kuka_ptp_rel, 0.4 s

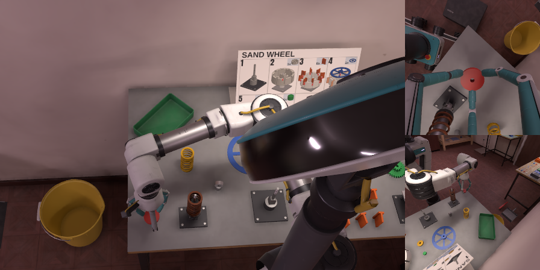R joints 98 11 -95 100 -87 85 -82, 400 108 82, 0 0 -100, 99 -16 0, 41, tips 0 -27 199, 23 13 199, -24 13 199. Torso joints 313. Base. Camera -70 229 1415, 44 -25 -87, -40 -91 6

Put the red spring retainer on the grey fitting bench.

PTP_REL {A1 -3.52, A2 -0.37, A3 -2.78, A4 -0.92, A5 -3.92, A6 -2.82, A7 -0.02}
GRIP(27.0)
